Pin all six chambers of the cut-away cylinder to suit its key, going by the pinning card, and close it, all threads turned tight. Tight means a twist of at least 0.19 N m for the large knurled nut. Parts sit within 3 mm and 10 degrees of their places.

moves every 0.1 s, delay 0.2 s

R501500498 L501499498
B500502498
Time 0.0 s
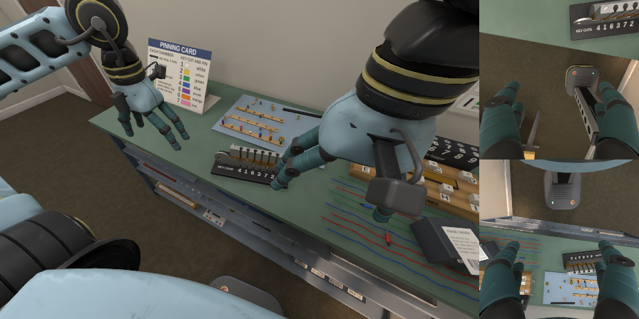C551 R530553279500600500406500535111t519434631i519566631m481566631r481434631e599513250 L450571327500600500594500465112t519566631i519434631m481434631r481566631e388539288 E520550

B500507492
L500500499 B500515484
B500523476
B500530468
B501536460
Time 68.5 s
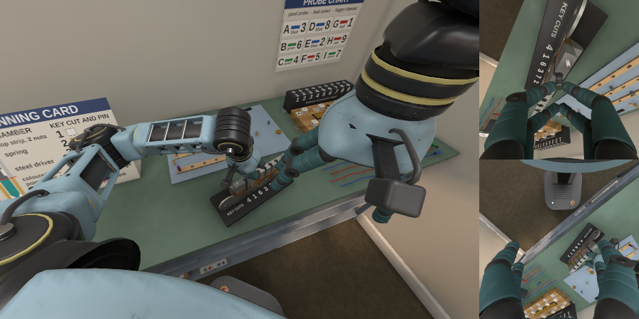C551 R532552280500600500406500534111t519434631i519566631m481566631r481434631e601512252 L508605327517594531413499550007t518511630i519489631m481494629r481506629e425573316 E520550

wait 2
L500501499
L500503500
L501505500
L500505500
L500506499
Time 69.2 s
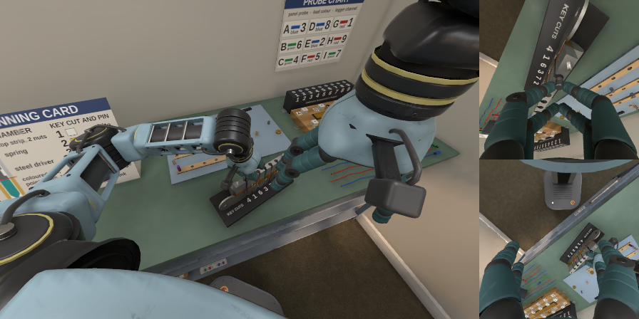C551 R532552280500600500406500534111t519434631i519566631m481566631r481434631e601512252 L508606327517594530413500549007t518511630i519489631m481494629r481506629e425573316 E520550

L500506499
hold
hold
hold
L500500499
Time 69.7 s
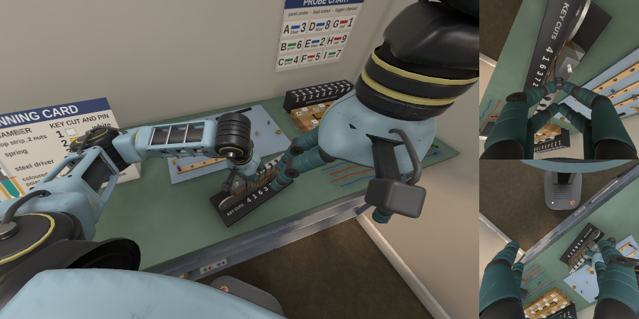C551 R532552280500600500406500534111t519434631i519566631m481566631r481434631e601512252 L508609327517594530413500549007t518511630i519489631m481494629r481506629e424574315 E520550

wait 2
Lt500496499i500506498m500504499r500496499
Lt500499500i500499500m500499500r500499500
Lt500502500i500498500m500498500r500502500
Lt500504500i500496500m500496500r500504500
Lt500507500i500495500m500493501r500509501
Lm500492501r500509501
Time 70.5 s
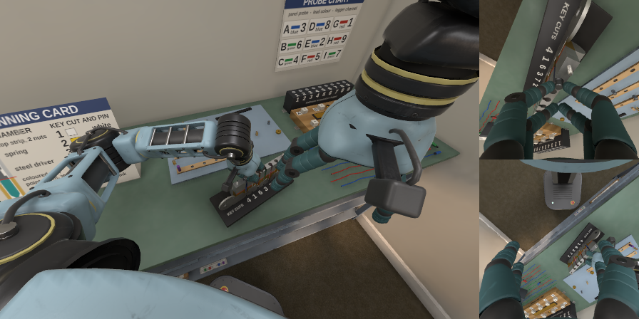C551 R532552280500600500406500534111t519434631i519566631m481566631r481434631e601512252 L508609327517594530413500549011t518513630i519486631m481492629r481507629e424574315 E520550

Lt500503500m500493501r500508501
Lm500495501r500505501
Li500499500
Lm500498501
L500496499r500501500
L500489499r500501500
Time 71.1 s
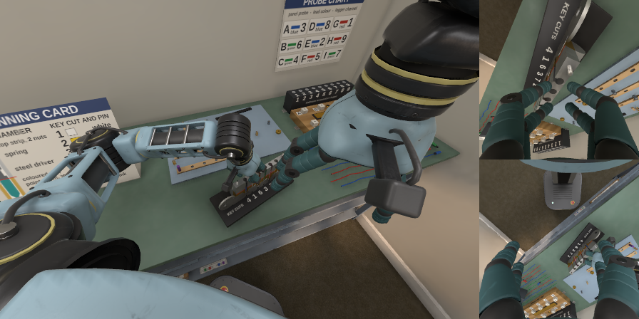C551 R532552280500600500406500534111t519434631i519566631m481566631r481434631e601512252 L508609327517594530413500549021t518519631i519481631m481482631r481518631e424574315 E520550

L497482504500498500500t500500501
L493477512500495500500
L487482526500492500500e492488501
L481492540500489500500e486490498
L476504550500487500500e483494495
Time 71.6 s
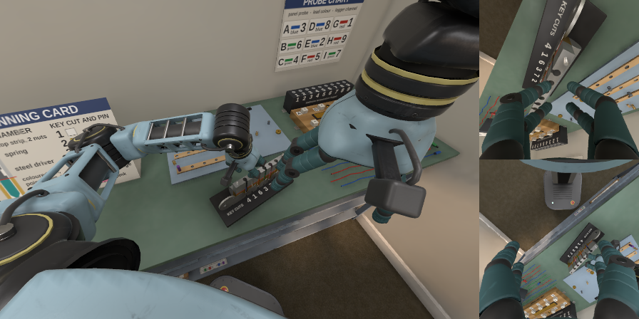C551 R532552280500600500406500534111t519434631i519566631m481566631r481434631e601512252 L507604329516594530412500547022t518519631i519481631m481481631r481519631e424572316 E520550

L472513556501486500500e484496494
L471518559501486500500
L470520560501485500500
L471520559501485500500
L470520559501485500500
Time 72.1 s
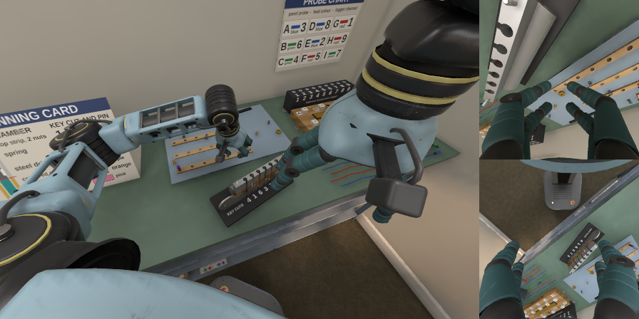C551 R532552280500600500406500534111t519434631i519566631m481566631r481434631e601512252 L497606350511594532405500531022t518519631i519481631m481481631r481519631e419569314 E520550

L471522558501485501500
L472524556501485501500
L476527549501486500500
L481530538501488500500
L487530525502491500500
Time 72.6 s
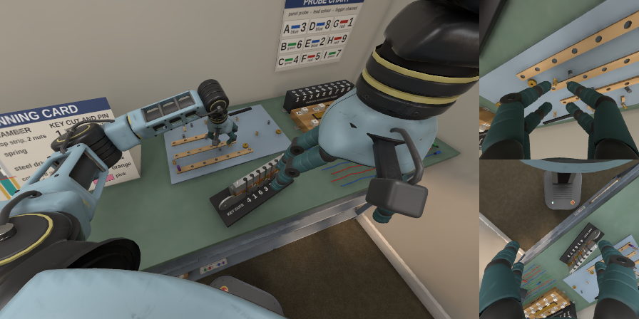C551 R532552280500600500406500534111t519434631i519566631m481566631r481434631e601512252 L486614371504594533401500512022t518519631i519481631m481481631r481519631e419570314 E520550

L492527514502494500500
L497520505
L499512501501498500500
hold
hold
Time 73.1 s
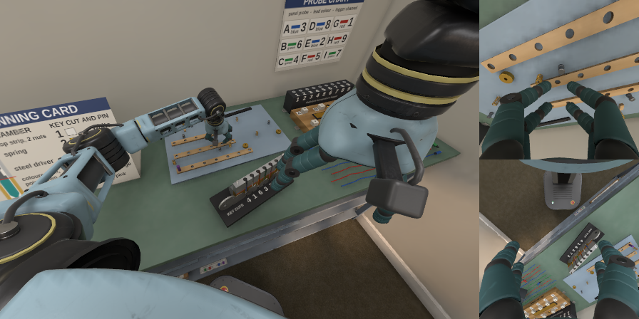C551 R532552280500600500406500534111t519434631i519566631m481566631r481434631e601512251 L481625382500594534400500500022t518519631i519481631m481481631r481519631e422574314 E520550

hold
hold
L499508498
L498515497
L498520497
L498519497
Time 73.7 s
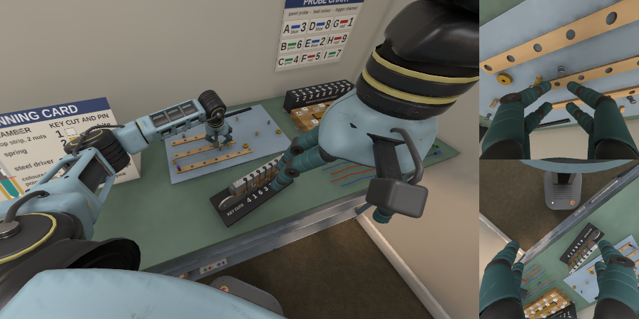C551 R532552280500600500406500534111t519434631i519566631m481566631r481434631e601512252 L481627382500594534400500499022t518519631i519481631m481481631r481519631e422574314 E520550

L499513498
hold
hold
hold
hold
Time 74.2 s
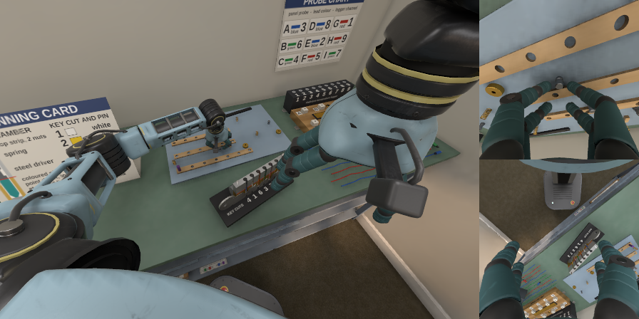C551 R532552280500600500406500534111t519434631i519566631m481566631r481434631e601512251 L480634382500594534400500499022t518519631i519481631m481481631r481519631e422577313 E520550

Lt500494500i500505500m500505500r500495500
hold
Lt500494500i500505500m500505500r500495500
Li500505500m500505500r500495500
Lt500496498i500505498m500505498r500495498
Lt500492497i500511496m500510496r500490496
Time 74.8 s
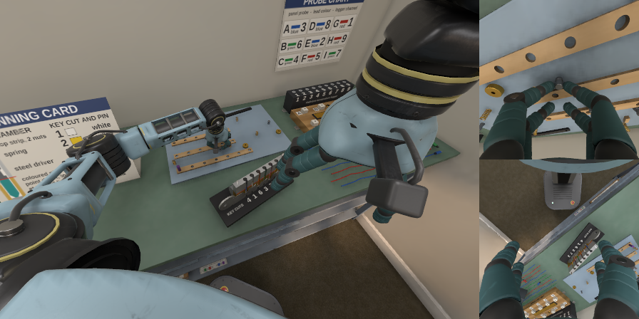C551 R532552280500600500406500534111t519434631i519566631m481566631r481434631e601512252 L480634382500594534400500499011t518513632i519486631m481486631r481514631e422577313 E520550

Lt500491496i500513494m500511495r500489495
Li500511496r500492497
Lt500493497m500505498r500496498
Lt500494498i500510496m500504499r500497499
hold
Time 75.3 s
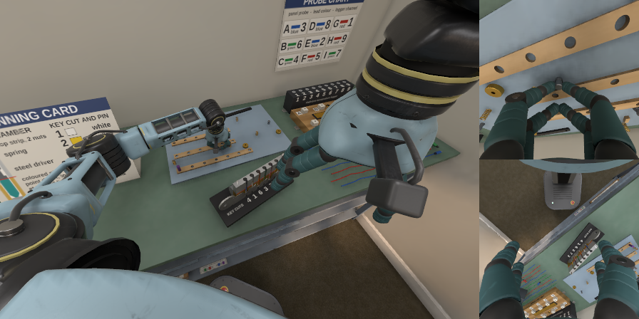C551 R532552280500600500406500534111t519434631i519566631m481566631r481434631e601512252 L480634382500594534400500499007t518511630i519488631m481494628r481506628e422577313 E520550

Li500510496m500503499
Lt500495498i500509497r500498499
L500495499i500508497m500501499r500499499
L500488499t500496499i500507498r500499500
L501476497500502500500r500499500
L503465495500504500500i500507497m500501500
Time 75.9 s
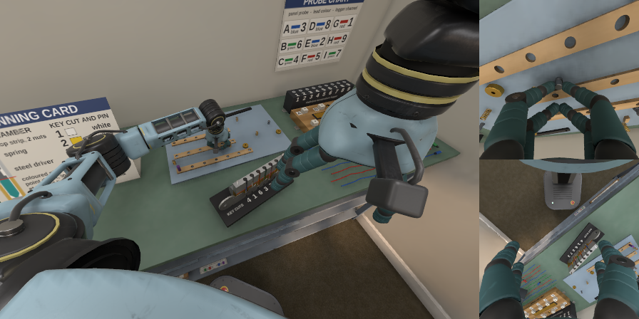C551 R532552280500600500406500534111t519434631i519566631m481566631r481434631e601512252 L480634382500594534400500499007t518511631i519487631m481494629r481507629e422577313 E520550

L509458486500507500500
L518457473500512501500i500506498m500500501r500499500
L526460459500515501500t500497499i500505498m500499500r500501500
L532465450500518500500
L535469444500518500500i500504498m500499500r500502500e499492502
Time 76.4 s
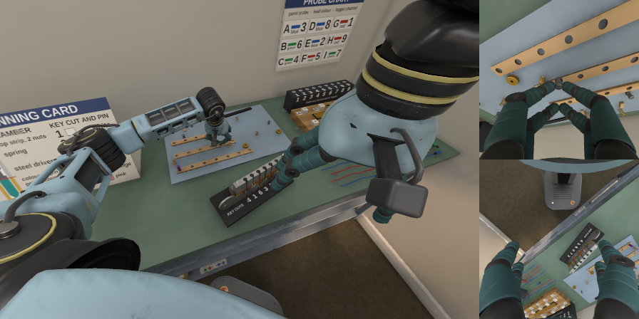C551 R532552280500600500406500534111t519434631i519566631m481566631r481434631e601512251 L482621378502594534400500506008t518511631i519487631m481493629r481507629e420573313 E520550

L536472442499519500500t500498499
L537474441499519500500t500497499i500505498
L537475440499519500500t500496499i500506498m500501500r500498500
L537476440499519500500t500495498i500508497m500503499r500497499
L537477440499519500500r500496499
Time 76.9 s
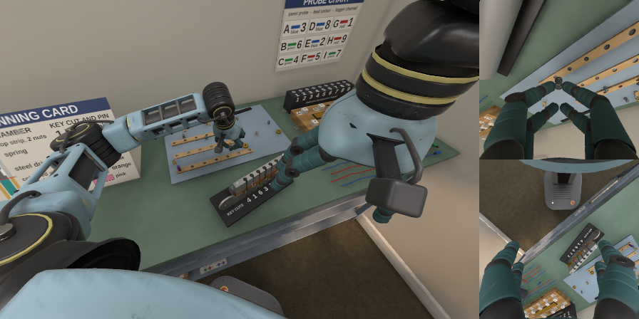C551 R532552280500600500406500534111t519434631i519566631m481566631r481434631e601512252 L496609358510594533405500530008t518511631i519487631m481492629r481509629e419570314 E520550

L534484445499517500500r500498499
L530494451499515500500t500496499i500507498m500501500r500499500
L523505463499512500500
L515513476500509500500t500497499i500506498m500500499
L507514487500506500500m500499500r500501500
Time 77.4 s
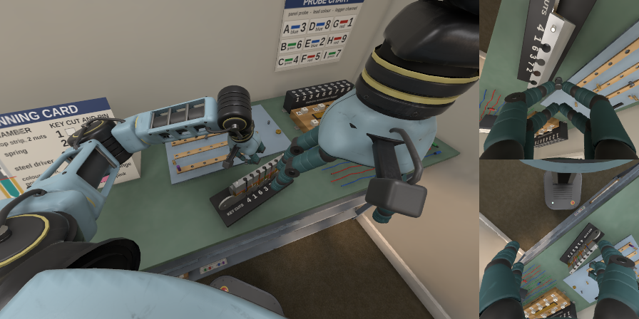C551 R532552280500600500406500534111t519434631i519566631m481566631r481434631e601512252 L510601336518594530414500552007t518511631i519487631m481493629r481507629e426570317 E520550

Lt500498499i500504499m500498501r500502501
hold
L500501499
hold
L500500499
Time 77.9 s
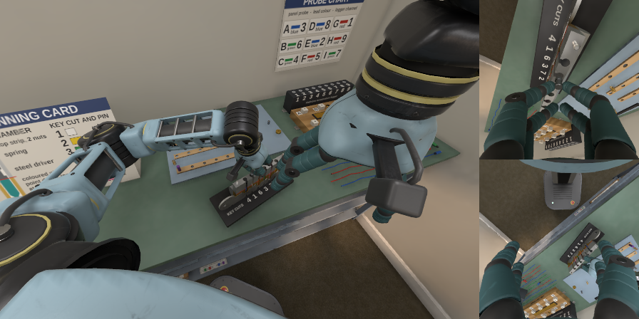C551 R532552280500600500406500534111t519434631i519566631m481566631r481434631e601512252 L513605330520594528419500559008t518511631i519487631m481491630r481509630e428572317 E520550

hold
L499501499i500504499r500501500
L499502499m500499500
L499504499
L499505499
L500506499
L500507499i500505498m500501500r500499500
